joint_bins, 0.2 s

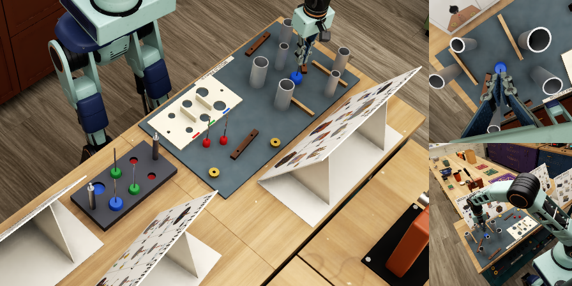R joints -51 39 -22 87 17 57 31, 477 326 113, -1 0 -100, -12 -99 0, 3. Torso joints 405. Base. Camera 1296 -801 1539, -41 42 -81, 62 78 9

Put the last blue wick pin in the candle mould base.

127 123 127 124 125 137 130 0 128 128 128 128
